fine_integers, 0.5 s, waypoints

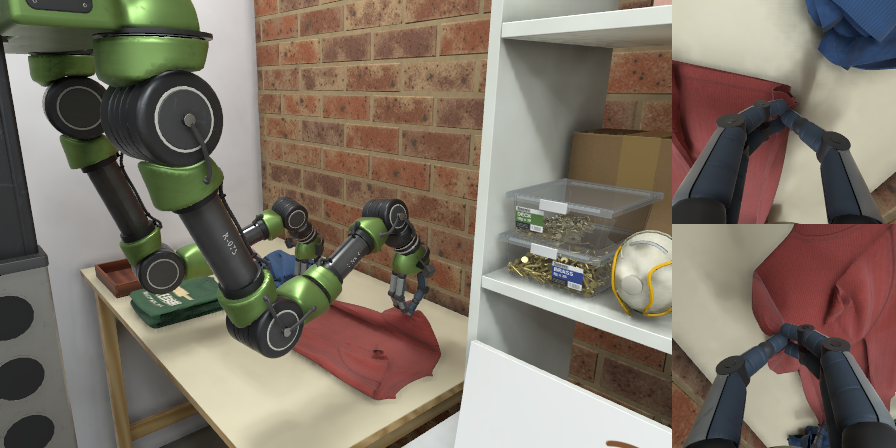R 622 -178 99, 0 0 -100, -98 19 0, 0, tips 0 -6 145, 12 5 146, -12 5 147. L 601 171 43, 0 0 -100, 99 16 0, 0, tips 0 5 146, 12 -5 146, -12 -5 146. Base. Camera -162 -878 587, 61 75 -27, 77 -63 0
62233,-17758,9865,-20007,24198,-13,0,0,-568,14531,1152,468,14638,-1151,539,14657,60075,17119,4292,-20356,-23877,13,0,0,506,14588,1152,-533,14626,-1151,-462,14622,0,0,0

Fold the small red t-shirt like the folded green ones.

60712,-17850,10490,-20089,24155,16,0,0,2526,12439,1152,-1958,13199,-1151,-2025,13197,60075,17130,4283,-20353,-23877,11,0,0,-2692,12388,1152,1942,13229,-1151,1962,13205,-6,17,0
